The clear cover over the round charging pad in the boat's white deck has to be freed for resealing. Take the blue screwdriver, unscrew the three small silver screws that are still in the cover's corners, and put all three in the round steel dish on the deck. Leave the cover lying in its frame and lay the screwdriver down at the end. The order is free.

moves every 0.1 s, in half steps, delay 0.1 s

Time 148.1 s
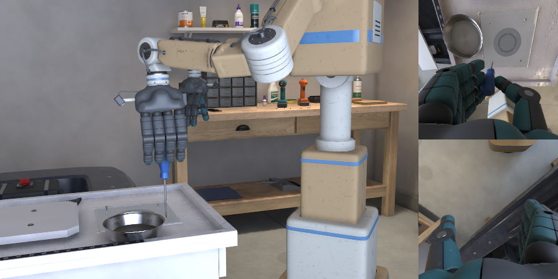C509 R489560750501600500452500412156t500404681i543593684m514593684r486593684l457593684e565493717 L471559551502600492496508600019t500527679i543482684m514482684r486481684l457482683e537498507

L500496504502608502500
L499498506500608502500
L501498506500608502500
L503498506502608500500
L503498506502608500500
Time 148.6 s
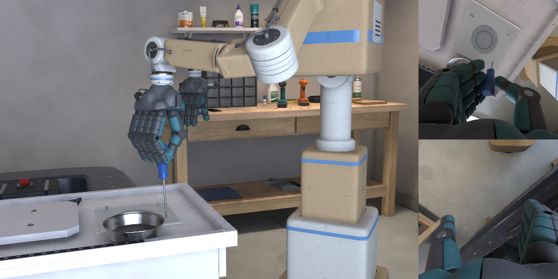C509 R489560750501600500452500412156t500404681i543593684m514593684r486593684l457593684e565493717 L470559552494600494584508553019t500527679i543482684m514482684r486481684l457482683e539496504

L505498508502608502500
L507496505502608500500
L506496503500608500500
L508498503500608500500
L510496503502608500500
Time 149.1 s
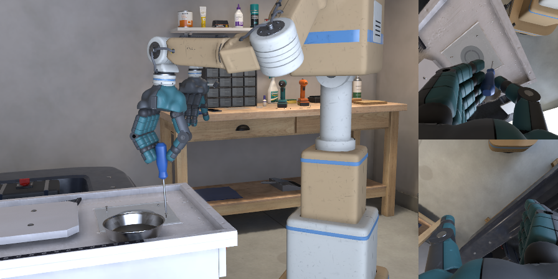C509 R489560750501600500452500412156t500404681i543593684m514593684r486593684l457593684e565493717 L470559554493600502588507454019t500527679i543482684m514482684r486481684l457482683e541493501

L510496501502608500500
L510498501500608500500
L510496499500608500500
L508496497500608500500
L508498495500608500500
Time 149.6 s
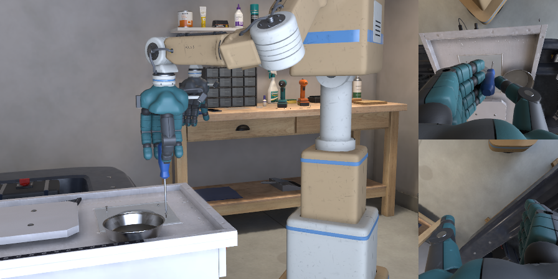C509 R489560750501600500452500412156t500404681i543593684m514593684r486593684l457593684e565493717 L472559554498600508504508400019t500527679i543482684m514482684r486481684l457482683e540490499

L508496495500608500500
L508496495500608500500
L505498493500608502500
L503498494500608502500
L503496494500608500500
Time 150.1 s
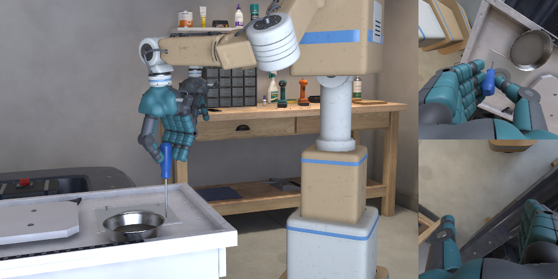C509 R489560750501600500452500412156t500404681i543593684m514593684r486593684l457593684e565493717 L473559552505600506416508446019t500527679i543482684m514482684r486481684l457482683e538492501

L501498494500608500500
L500498496500606502500
L500496496500588502500
L502498498498564500500
L502502500498514500500
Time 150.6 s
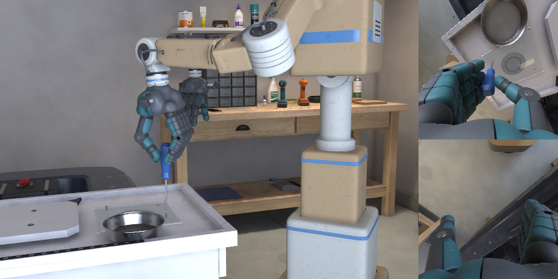C509 R489560750501600500452500412156t500404681i543593684m514593684r486593684l457593684e565493717 L473559551508600499407508535019t500527679i543482684m514482684r486481684l457482683e536495505

L504508502500462500500
L506508503500422500500
L506506503498396500500
L504506504498386500500
L504506504500384500500
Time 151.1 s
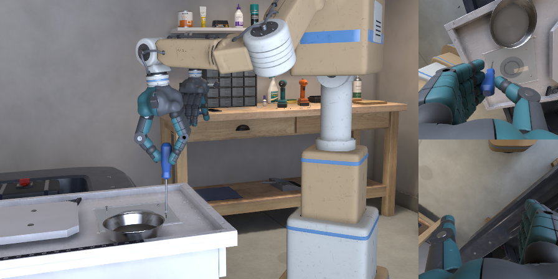C509 R489560750501600500452500412156t500404681i543593684m514593684r486593684l457593684e565492717 L473559552507600503402508482019t500527679i543481684m514481684r486481684l457481684e537493503

L504506504500382500500
L502506504500382500500
L500506502500382498500
L500506502500382498500
L500506502500382498500
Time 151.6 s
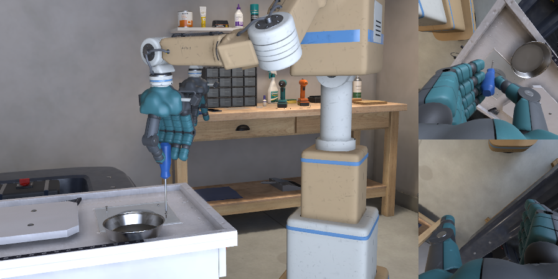C509 R489560750501600500452500412156t500404681i543593684m514593684r486593684l457593684e565492717 L473559554502600508459508409019t500527679i543481684m514481684r486481684l457481684e539491500

L498506500500382500500
L498506498500382500500
L500506498500382498500
L500508498500382498500
L500508496500382500500
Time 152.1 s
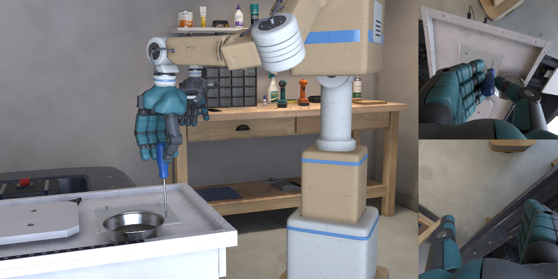C509 R489560750501600500452500412156t500404681i543593684m514593684r486593684l457593684e565492717 L471559554493600504569507428019t500527679i543481684m514481684r486481684l457482684e541493501

L499508494502382500500
L501508494502384500500
L501508494502384498500
L503506494500384498500
L505506493500386500500
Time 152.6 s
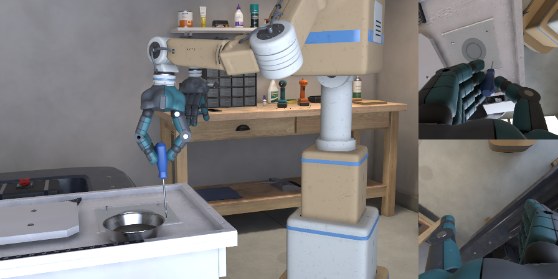C509 R489560750501600500452500412156t500404681i543593684m514593684r486593684l457593684e565492717 L469559552493600496596508528019t500527679i543481684m514481684r486481684l457482684e539497505

L508506495500386500500
L508506495500384500500
L508506495500384500500
L510506495500386500500
L510506497500390502500
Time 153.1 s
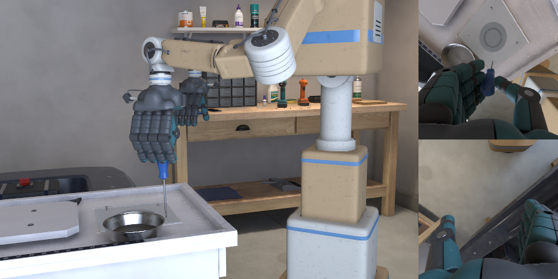C509 R489560750501600500452500412156t500404681i543593684m514593684r486593684l457593684e565492717 L470559551500600492520508598019t500527679i543481684m514482684r486481684l457482684e537498507

L510506497500406502500
L508506499502426500500
L506506499502458500500
hold
hold
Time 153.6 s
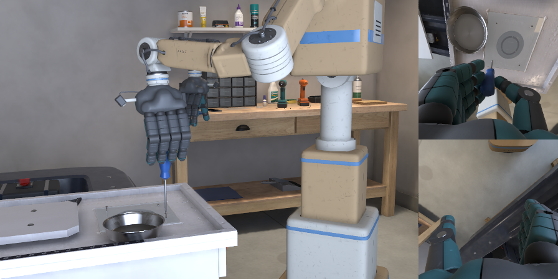C509 R489560750501600500452500412156t500404681i543593684m514593684r486593684l457593684e565492717 L472559551505600494457508590019t500527679i543481684m514482684r486481684l457482684e536497507

L504502500500486502500
L504498500500472502500
L506494499500466502500
L506490499500466500500
L506486501500474500500
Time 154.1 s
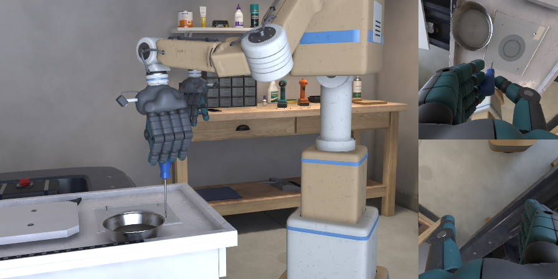C509 R489560750501600500452500412156t500404681i543593684m514593684r486593684l457593684e565492717 L472559550506600495443508582019t500527679i543481684m514482684r486481684l457482684e536496506

L504484502500486502500
L504484500
L504486500
L502490500
hold
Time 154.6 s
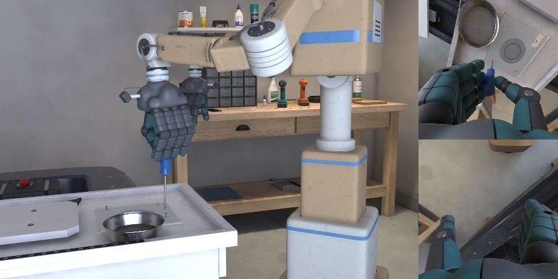C509 R489560750501600500452500412156t500404681i543593684m514593684r486593684l457593684e565493717 L472556551506600496433507574019t500527679i543481684m514482684r486481684l457482684e535493504

hold
hold
hold
R504486500e488476499 L504486500e493500513
R504470500e488460499 L504468500e493484513
R504454500e490448499 L504454500e493470511
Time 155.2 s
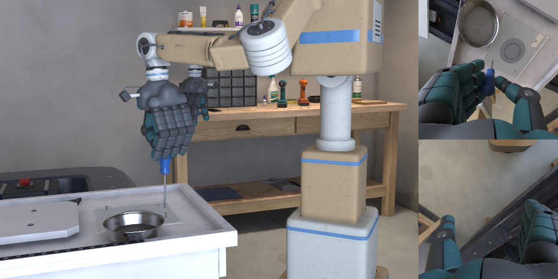C509 R489559750501600500452500412156t500404681i543593684m514593684r486593684l457593684e565490717 L472554550506600496434507574019t500527679i543481684m514482684r486481684l457482684e535491504

R506450499e490444501 L504450500e493466511
R506454499e488444499 L504454500e493468513
R504466500e488448499 L502464500e495478514
R504484500e488464499 L502482500e495494514
hold
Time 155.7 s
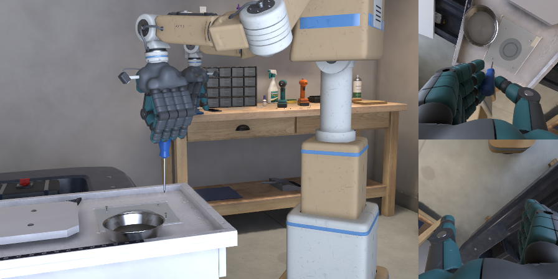C509 R489548750501600500452500412156t500404681i543593684m514593684r486593684l457593684e565480717 L472544550506600495434507574019t500527679i543481684m514482684r486481684l457482684e535481505

L504496502
hold
hold
L500502504500528500500
L497512510500558500500
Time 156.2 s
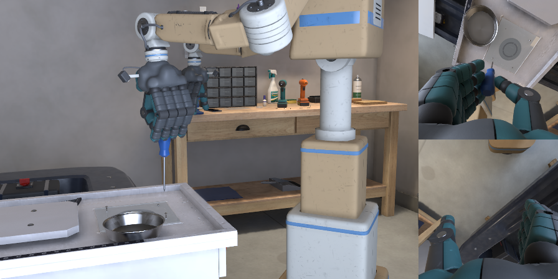C509 R489548750501600500452500412156t500404681i543593684m514593684r486593684l457593684e565480717 L472544550506600495436507576019t500527679i543481684m514481684r486481684l457482684e535482505

L495520516500580500500
L494524521500598500500
L492526523500606502500
L494524523500606502500
R506496499 L496522524500606502500
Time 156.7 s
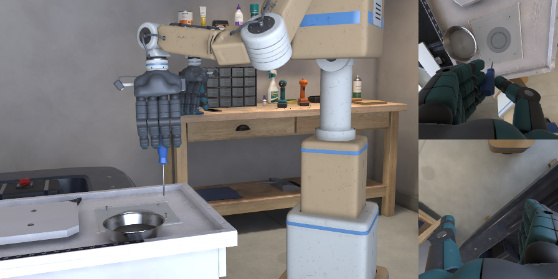C509 R489548750501600500452500412156t500404681i543593684m514593684r486593684l457593684e565480717 L469551555500600492516507598019t500527679i543481684m514481684r486481684l457482684e538493514

L494520527500608502500
L495512531500608502500
L495504535500606500500
L495500537500606500500
L495500539502606500500
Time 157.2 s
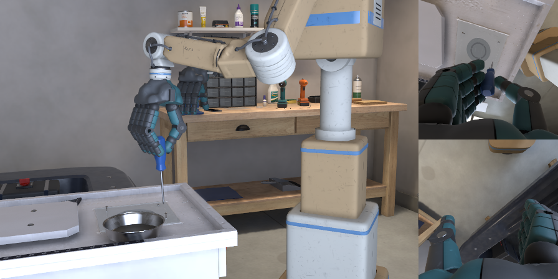C509 R489548750501600500452500412156t500404681i543593684m514593684r486593684l457593684e565480717 L467556564494600495593508537019t500527679i543481684m514481684r486481684l457482684e540500521

L497498538502606502500
L499498536500606502500
L501498534500606502500
L503498532502606500500
L501498530502606500500
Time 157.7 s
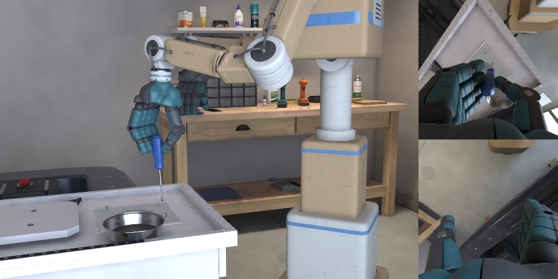C509 R489548750501600500452500412156t500404681i543593684m514593684r486593684l457593684e565480717 L466557574493600503579508440019t500527679i543481684m514481684r486481684l457482684e539503526

L500498526500606502500
L504498522500606502500
L504498518500604500500
L503498514502604500500
L503500510502606502500
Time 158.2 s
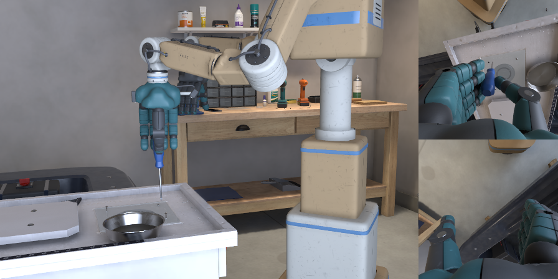C509 R489548750501600500452500412156t500404681i543593684m514593684r486593684l457593684e565480717 L465558580499600508491508401019t500527679i543481684m514481684r486481684l457482684e536504531

L501500508500606502500
L501498510500606502500
L501500508500606500500
L500500502500608500500
L500502498502606500500
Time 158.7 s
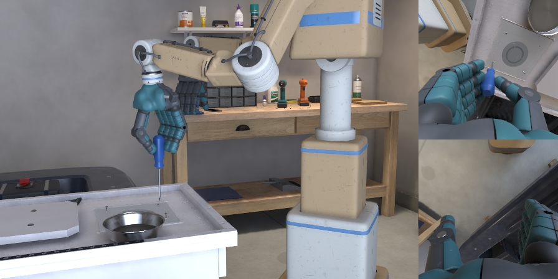C509 R489548750501600500452500412156t500404681i543593684m514593684r486593684l457593684e565480717 L465559582507600505410508457019t500527679i543481684m514481684r486481684l457482684e532504537

L500502498502602502500
L500500498500588502500
L500498498500568502500
L500498500500538500500
hold
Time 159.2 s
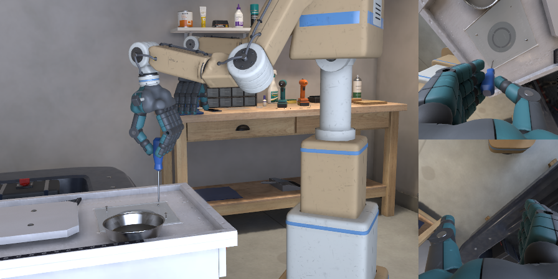C509 R489548750501600500452500412156t500404681i543593684m514593684r486593684l457593684e565481717 L464560581509600499407508535019t500527679i543481684m514481684r486481684l457482684e530505541

hold
hold
L502498500500500502500
L502502498
hold
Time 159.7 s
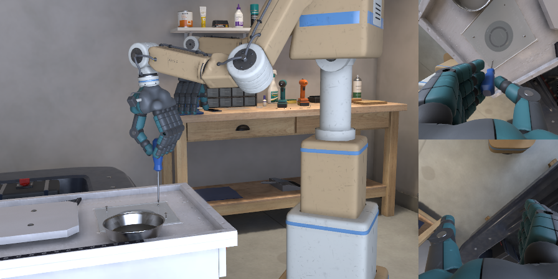C509 R489548750501600500452500412156t500404681i543593684m514593684r486593684l457593684e565480717 L464561581508600499407508537019t500527679i543481684m514482684r486481684l457482684e530505541

L502496500500500500500
hold
hold
L504496502
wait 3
L504498500
L504500500
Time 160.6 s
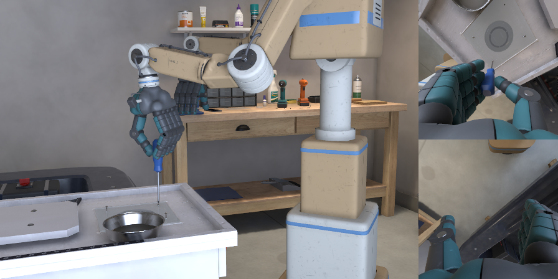C509 R489548750501600500452500412156t500404681i543593684m514593684r486593684l457593684e565480717 L464561581509600499407508537019t500527679i543481684m514482684r486481684l457482684e531505541

L504502500
L502502502
hold
hold
hold
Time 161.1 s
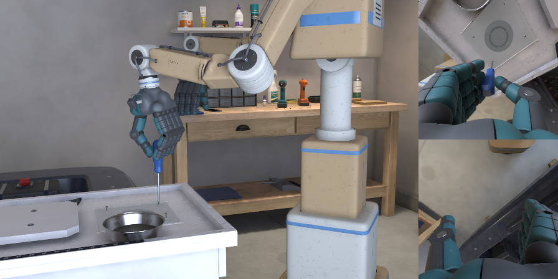C509 R489548750501600500452500412156t500404681i543593684m514593684r486593684l457593684e565480717 L464562581509600499408508537019t500527679i543481684m514482684r486481684l457482684e531505542

L504500498
L504498498
L502500498
hold
L504500500
hold
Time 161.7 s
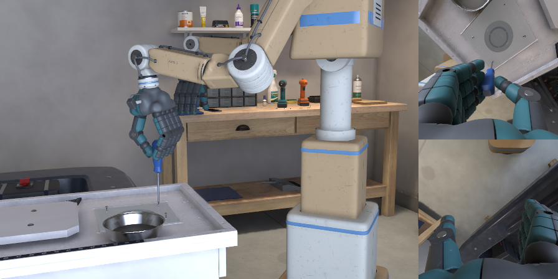C509 R489548750501600500452500412156t500404681i543593684m514593684r486593684l457593684e565480717 L464562581509600499408508537019t500527679i543481684m514482684r486481684l457482684e530505541

hold
hold
L506498499
L506500501
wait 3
L504496500
L504492500
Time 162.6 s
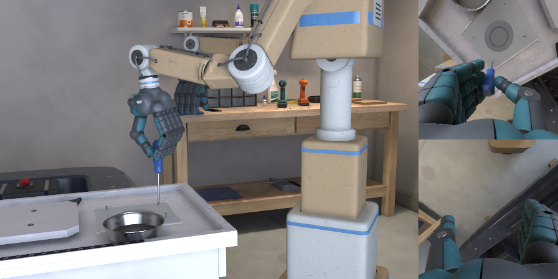C509 R489548750501600500452500412156t500404681i543593684m514593684r486593684l457593684e565480717 L464562581509600499408508537019t500527679i543481684m514481684r486481684l457482684e531505541

L502492500
L502492500
hold
hold
hold
L502498500
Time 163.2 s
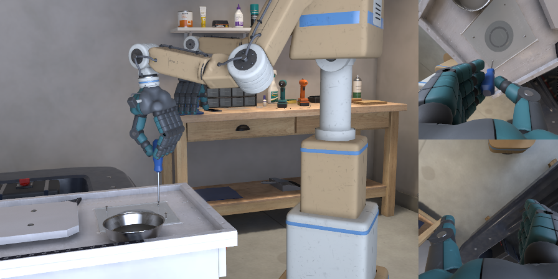C509 R489548750501600500452500412156t500404681i543593684m514593684r486593684l457593684e565480717 L464561581509600499407508537019t500527679i543481684m514481684r486481684l457482684e531505541

hold
L502500502
L504502502
hold
hold
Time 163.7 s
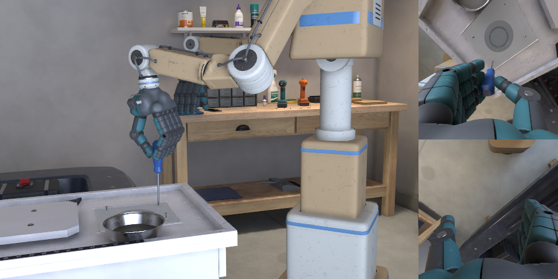C509 R489548750501600500452500412156t500404681i543593684m514593684r486593684l457593684e565480717 L464562581509600499408508537019t500527679i543481684m514481684r486481684l457482684e531506541

hold
L504502502500480500500
L504506502500454500500
L506508501498428500500
L506508501498408498500
